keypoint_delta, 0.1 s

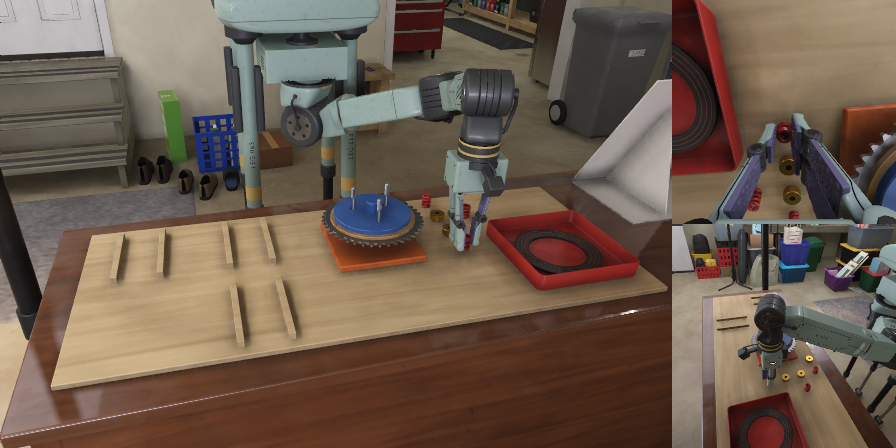R 225 479 798, 0 100 0, -99 0 -15, 17. Base. Camera 520, 0 50 87, 100 -1 0

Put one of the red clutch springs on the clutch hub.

R495459499494500502506500500 B500500500
